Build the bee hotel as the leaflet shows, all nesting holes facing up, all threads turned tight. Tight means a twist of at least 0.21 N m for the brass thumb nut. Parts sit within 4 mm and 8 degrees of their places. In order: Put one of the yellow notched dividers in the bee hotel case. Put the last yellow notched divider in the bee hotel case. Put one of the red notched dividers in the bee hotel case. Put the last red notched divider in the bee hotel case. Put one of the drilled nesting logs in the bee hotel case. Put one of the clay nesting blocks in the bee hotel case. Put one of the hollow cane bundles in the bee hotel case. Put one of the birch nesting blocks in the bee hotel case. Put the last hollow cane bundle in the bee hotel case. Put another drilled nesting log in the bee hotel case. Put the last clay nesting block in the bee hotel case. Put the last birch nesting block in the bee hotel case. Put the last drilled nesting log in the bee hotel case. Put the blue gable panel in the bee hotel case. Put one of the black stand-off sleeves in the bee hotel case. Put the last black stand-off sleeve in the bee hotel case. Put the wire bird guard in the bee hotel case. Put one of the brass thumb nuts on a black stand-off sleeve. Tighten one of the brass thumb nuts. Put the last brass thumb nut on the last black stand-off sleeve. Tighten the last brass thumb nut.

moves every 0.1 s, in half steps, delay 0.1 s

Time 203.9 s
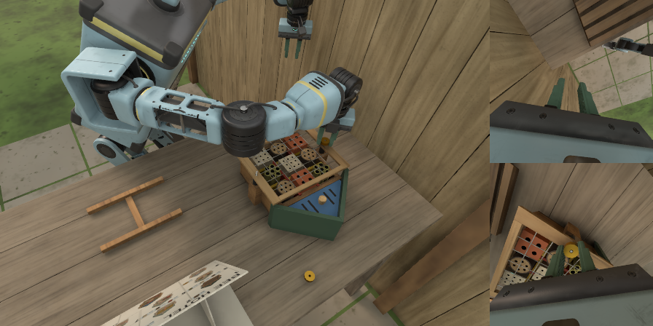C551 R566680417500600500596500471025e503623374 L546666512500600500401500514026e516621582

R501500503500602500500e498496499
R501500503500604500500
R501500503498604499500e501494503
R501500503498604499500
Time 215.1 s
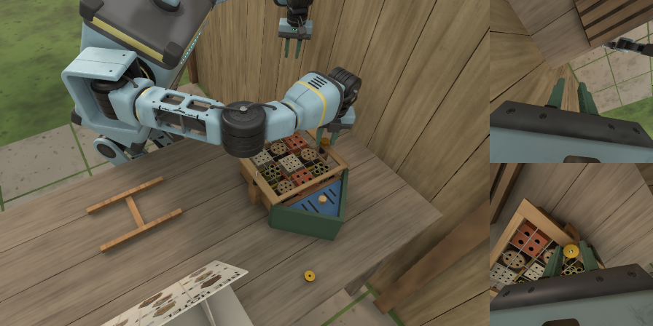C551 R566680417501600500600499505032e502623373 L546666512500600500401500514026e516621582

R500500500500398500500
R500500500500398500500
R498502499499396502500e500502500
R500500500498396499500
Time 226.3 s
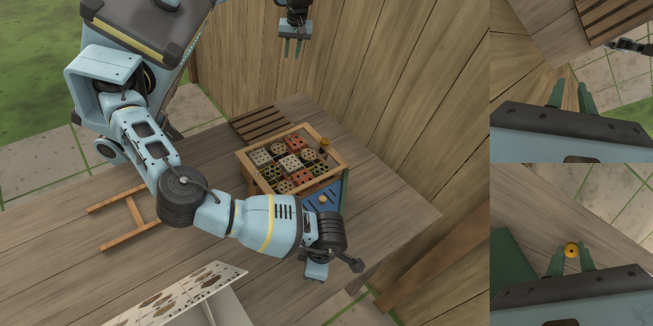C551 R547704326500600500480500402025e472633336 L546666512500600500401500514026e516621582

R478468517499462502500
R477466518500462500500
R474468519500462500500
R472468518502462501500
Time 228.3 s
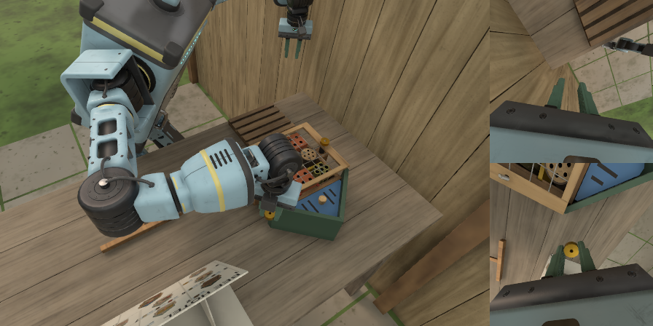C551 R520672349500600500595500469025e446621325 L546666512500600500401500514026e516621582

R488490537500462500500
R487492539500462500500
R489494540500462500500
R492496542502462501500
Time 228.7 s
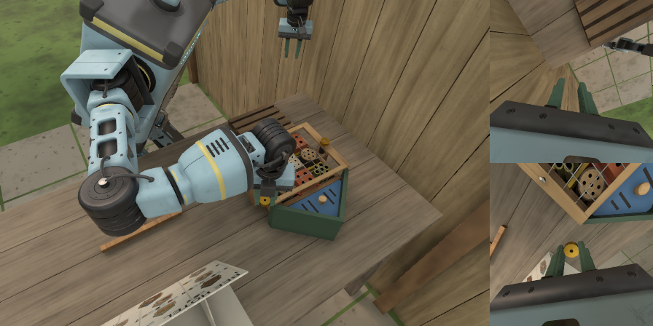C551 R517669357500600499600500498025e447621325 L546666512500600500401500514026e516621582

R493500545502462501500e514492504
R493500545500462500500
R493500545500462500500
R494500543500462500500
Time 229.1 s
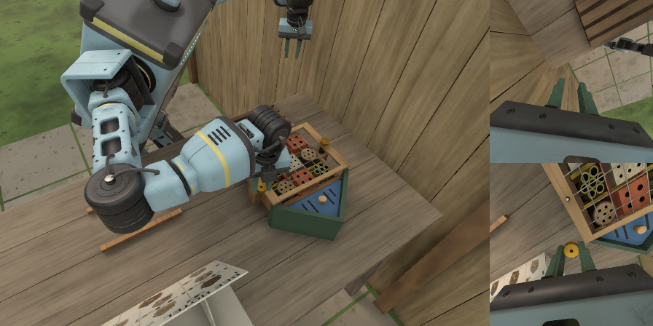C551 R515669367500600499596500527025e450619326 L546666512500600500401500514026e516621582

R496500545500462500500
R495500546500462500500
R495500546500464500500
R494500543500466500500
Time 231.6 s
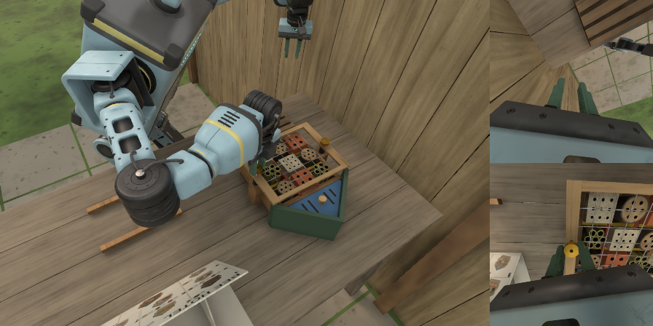C551 R514675386501600499569500572025e460621330 L546666512500600500401500514026e516622582

R500510500
R500510500
R500510500
R500508500
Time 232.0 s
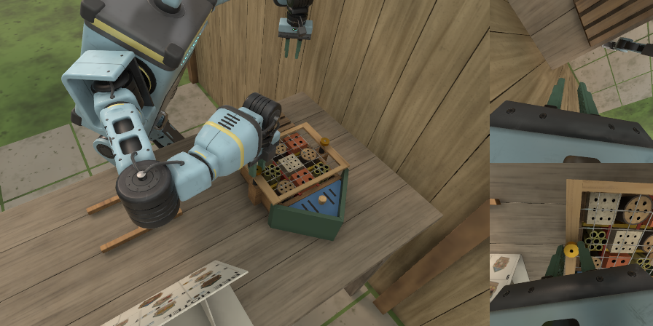C551 R513677386501600499569500572025e460622330 L546666512500600500401500514026e516622582

R500508500
R500506500
hold
hold
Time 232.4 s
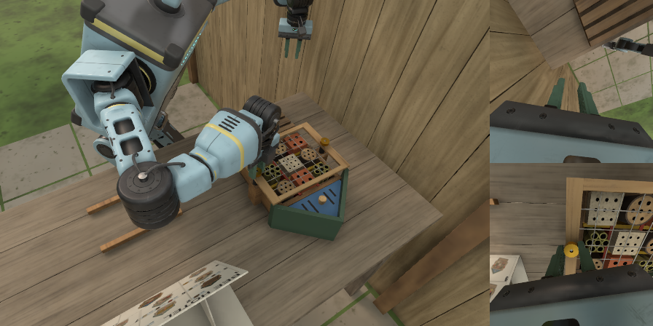C551 R513679386501600499569500572025e461623330 L546666512500600500401500514026e516622582

R500500500503542499500e497494501
R502500501503586499500
R502500501501602498500
R500500500501602498500
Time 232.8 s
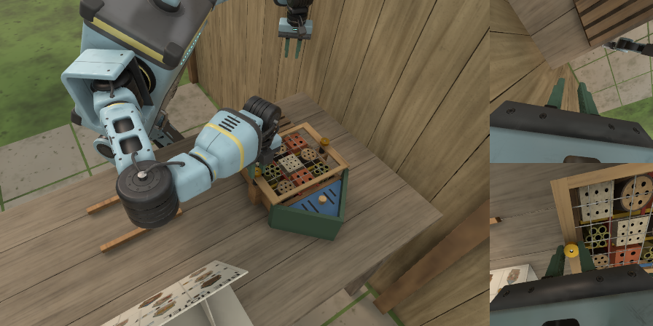C551 R513679386501600500588499547025e460622330 L546666512500600500401500514026e516621582

R500500500501602498500e501496503
R500500500503604499500
R500500500503602499500
R500500500500602500500e503496502
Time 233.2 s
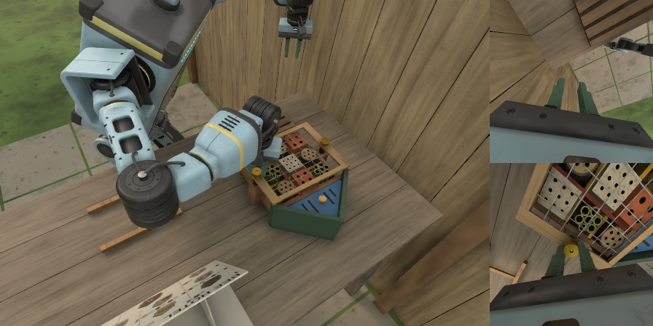C551 R514679386501600500596499472025e460622330 L546666512500600500401500514026e516620582

R500502500500604500500
R500502500500604500500
R500502500502602501500
R500502500503602499500e501496503
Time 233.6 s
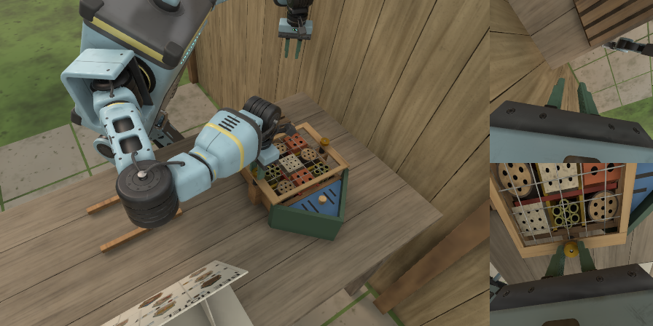C551 R514679386501600499548499412025e460622330 L546666512500600500401500514026e516621582

R500502500500604500500
R499502502502602501500
R499502502503602499500
R499502502502602501500e500494500
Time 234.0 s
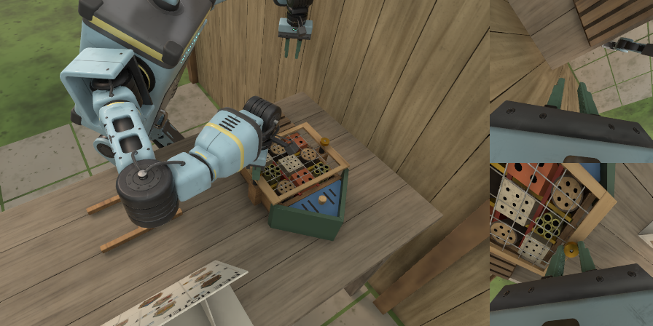C551 R514679386501600500473500404025e460621330 L546666512500600500401500514026e516621582

R499502502502604501500
R499502502503604499500
R499502502503602499500
R499502502502602501500e498494499
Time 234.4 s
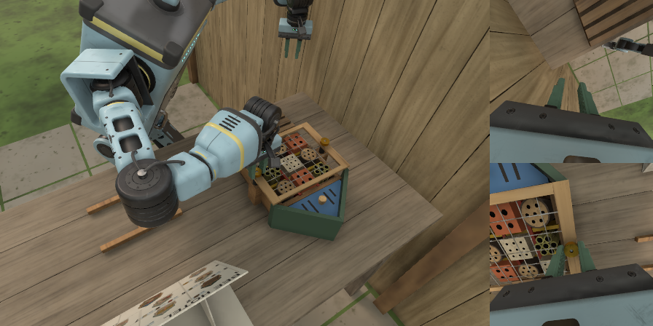C551 R514679386501600500413501450025e460621330 L546666512500600500401500514026e516621582

R499502502500604500500
R499502502500596500500
R499502502503560499500
R499502502501522498500
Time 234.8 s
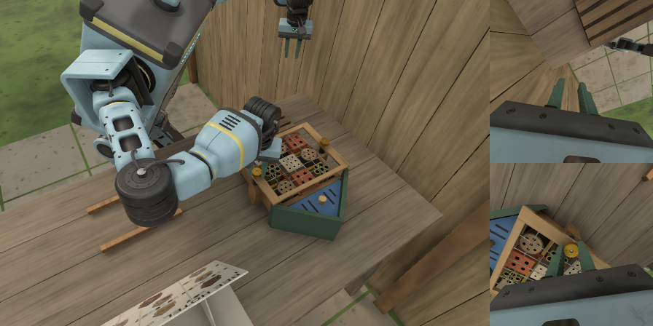C551 R514679386501600500403501524025e460620330 L546666512500600500401500514026e516621582

R501502503500504500500
hold
hold
R501502503500498500510
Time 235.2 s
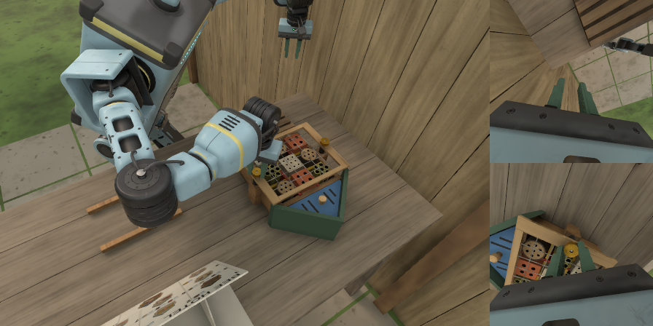C551 R514679386501600500406501533025e460621330 L546666512500600500401500514026e516621582

R501504503500492500508
R499504502500456500500
R500500500500416500500
R501498498500398500500e500498500
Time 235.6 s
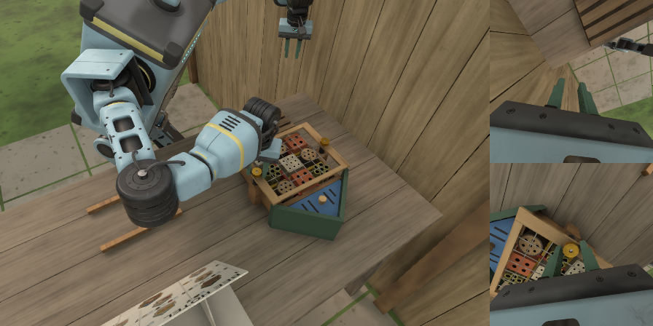C551 R513680386501600500402501520033e460621330 L546666512500600500401500514026e516621582

R501500498499398502500
R500500500499398502500
R500500500500396500500e498500499
R500500500500396500500
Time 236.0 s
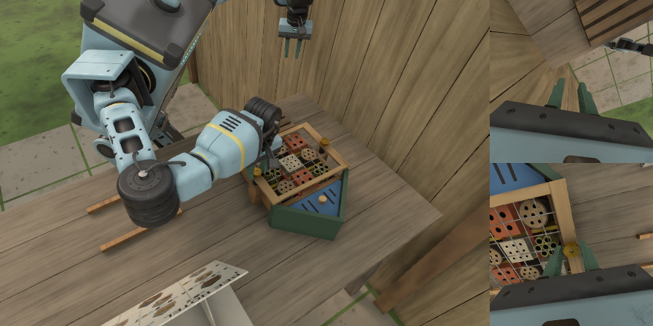C551 R514680386500600500422500438033e461622330 L546666512500600500401500514026e516621582

R500500500500396500500
R500500500500396500500e498500499
R500500500498398499500
R500500500498396499500
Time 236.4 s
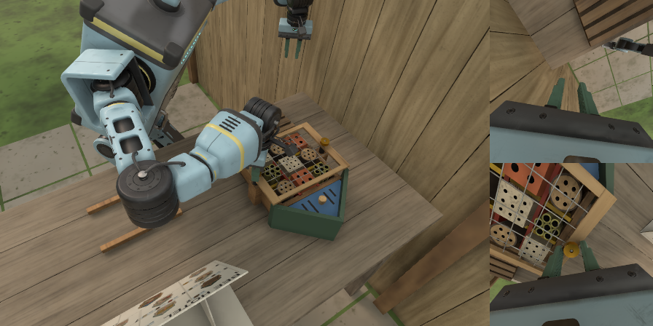C551 R514679386501600500489500401033e460622330 L546666512500600500401500514026e516621582

R500500500499396502500e502496501
R500500500499396502500
R500500500500396500500
R500502500500398500500
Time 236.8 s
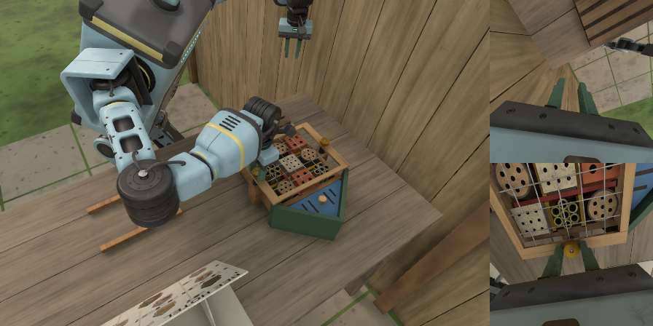C551 R514680386501600499562499422033e461621330 L546666512500600500401500514026e516621582

R500500500500398500500e500498500
R500500500500396500500
R500498500498396499500
R500500500498396499500e498498499
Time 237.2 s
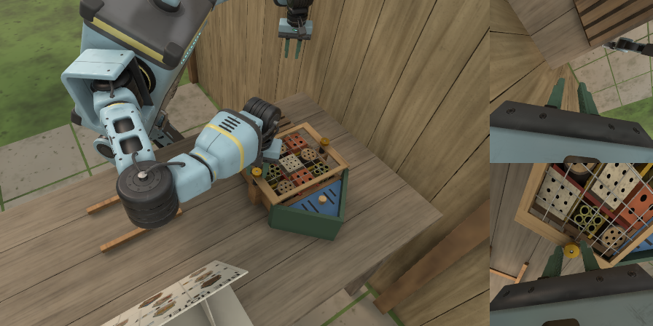C551 R514680386501600500598499479033e460622330 L546666512500600500401500514026e516621582

R500502500500396500500
R500500500499396502500
R500500500499398502500
R500500500500398500500e498500499
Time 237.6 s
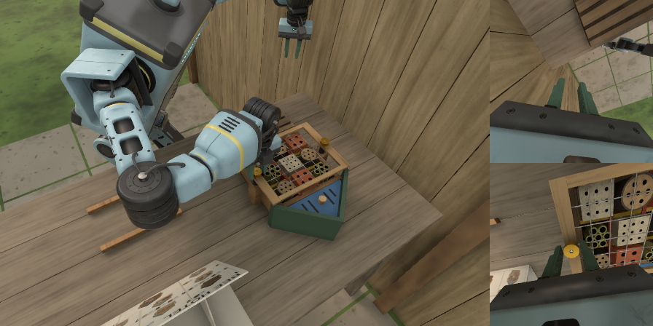C551 R513680386501600499578500562033e460622330 L546666512500600500401500514026e516621582

R500500500500396500500
R500498500500396500500
R500500500500396500500e498498499
R500500500500396500500
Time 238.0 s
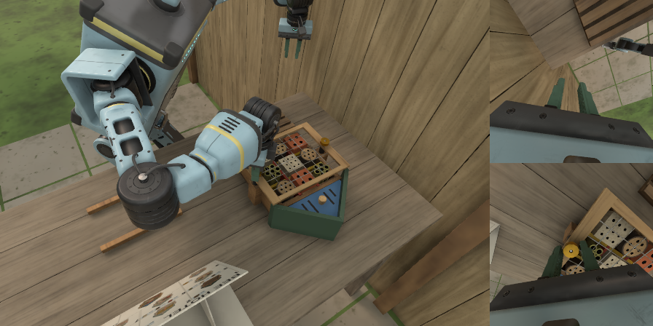C551 R514679386501600500512500599033e460623330 L546666512500600500401500514026e516621582

R500500500500404500500
R500500500500440500500
hold
hold
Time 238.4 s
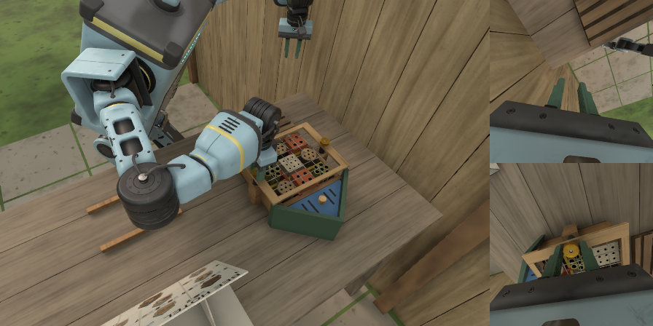C551 R514679386501600500457500590033e460623330 L546666512500600500401500514026e516621582

R500500500500500500488
hold
hold
hold
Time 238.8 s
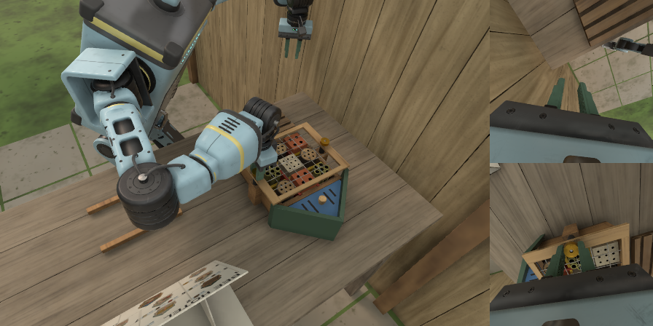C551 R514679386501600500457500590025e460623330 L546666512500600500401500514026e516621582

R500500500500508500500
R500500500500544500494e500494500
R500500500500582500500
R500500500500600500500
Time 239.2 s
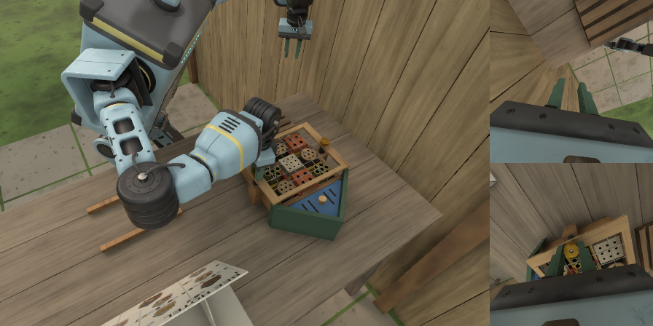C551 R514679386501600500479500598025e460623330 L546666512500600500401500514026e516621582

R500502500501602498500e501496503
R500502500501602498500
R500502500500604500500
R500502500502604501500
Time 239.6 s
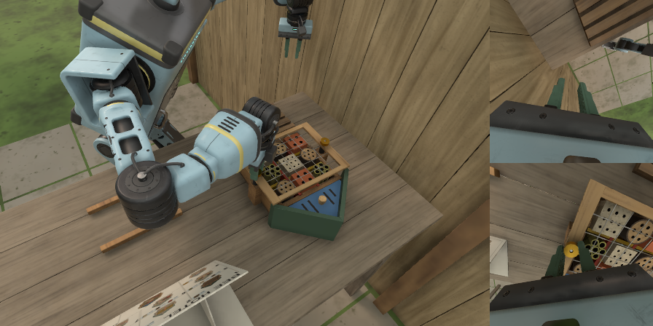C551 R514680386501600500553500585025e460622330 L546666512500600500401500514026e516621582

R499502502502604501500e502496501
R499502502500604500500
R500502500500604500500
R500502500500604500500
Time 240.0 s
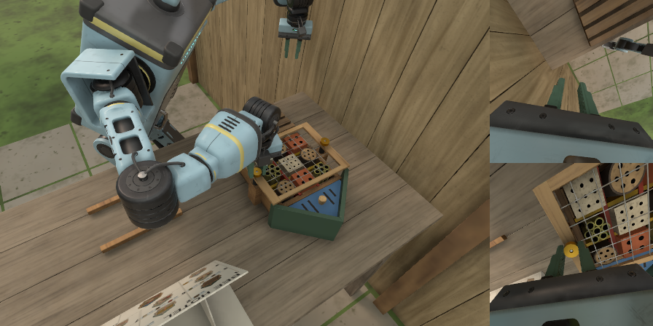C551 R514680386501600499597499522025e460622330 L546666512500600500401500514026e516621582

R500502500501604498500e498498499
R500502500501604498500
R500502500500604500500
R500502500500604500500e500496500
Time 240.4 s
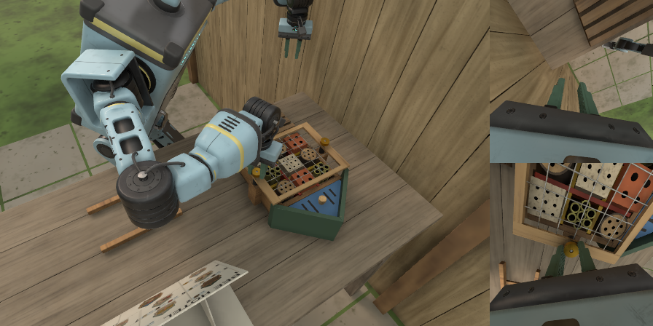C551 R514680386501600499590499455025e460622330 L546666512500600500401500514026e516621582

R500502500501604498500
R500502500501602498500
R500502500502604501500e502500501
R500502500502604501500
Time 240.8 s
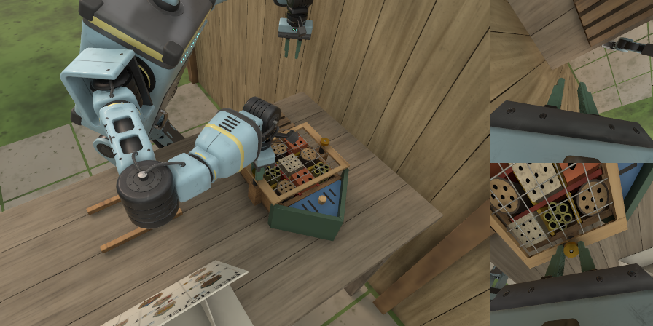C551 R514680386501600499523499403025e460622330 L546666512500600500401500514026e516621582

R500502500501604498500
R500502500501604498500e501496503
R500502500500602500500
R500502500500604500500
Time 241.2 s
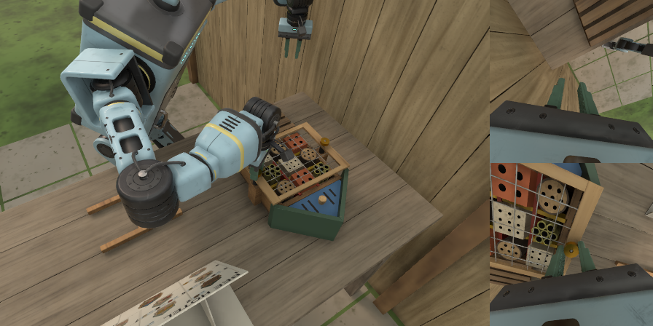C551 R514680386501600499447500415025e460621330 L546666512500600500401500514026e516621582

R500502500501604498500
R500502500501604498500e497494498
R499502502503604499500
R499502502502604501500
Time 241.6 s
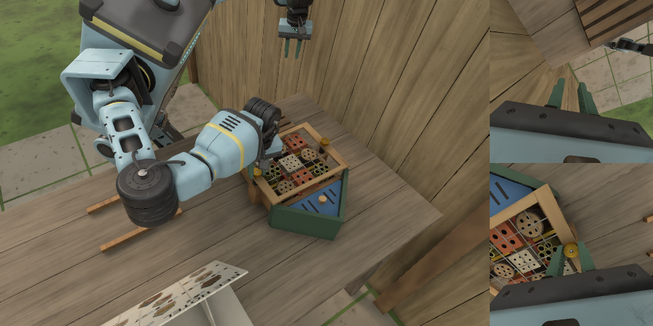C551 R514680386501600499405500468025e460621330 L546666512500600500401500514026e516621582

R500502500500596500500
R500502500500560500500
hold
hold
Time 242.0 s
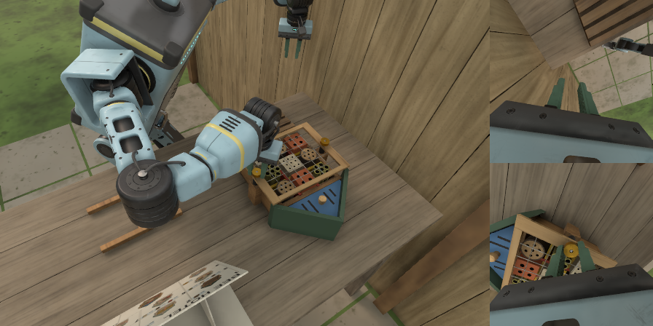C551 R514680386500600500405500532025e460621330 L546666512500600500401500514026e516621582

R499502502500500500500
hold
hold
R500500500500500500500
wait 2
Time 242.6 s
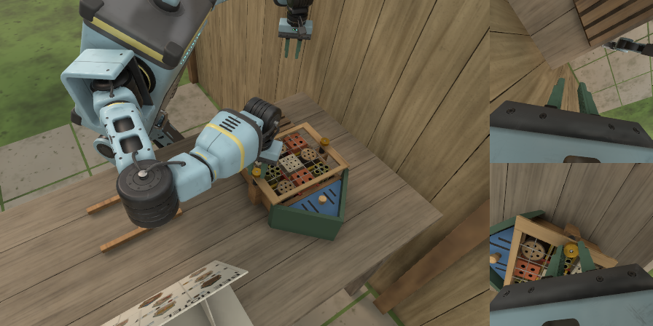C551 R514680386500600500406501534025e460621330 L546666512500600500401500514026e516621582

hold
R500500500500500500510
R500500500500498500507
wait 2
R500500500500496500500
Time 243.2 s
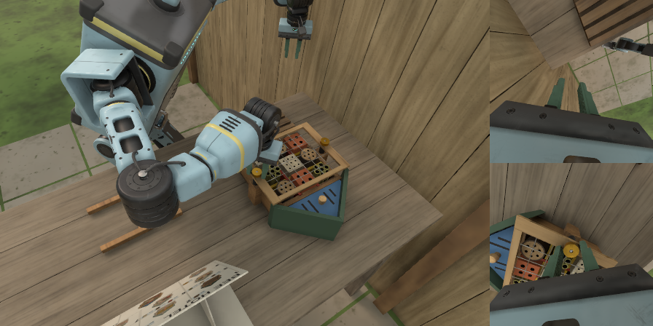C551 R514680386500600500406501533032e460622330 L546666512500600500401500514026e516621582

R500500500500464500500
R500500500500424500500
R500500500500402500500
R500500500500398500500e500498500
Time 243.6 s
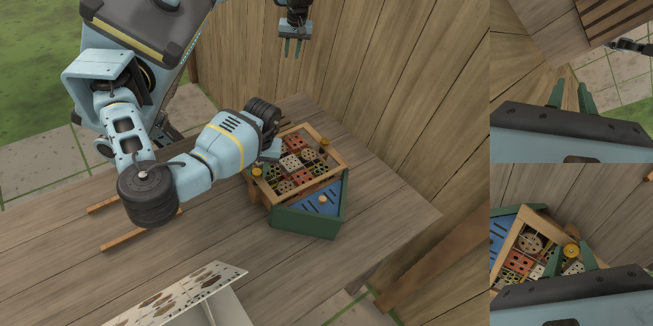C551 R514680386501600500400501505032e460622330 L546666512500600500401500514026e516621582

R500500500500398500500
R499500502500396500500
R500500500500396500500e500500500
R500500500500396500500
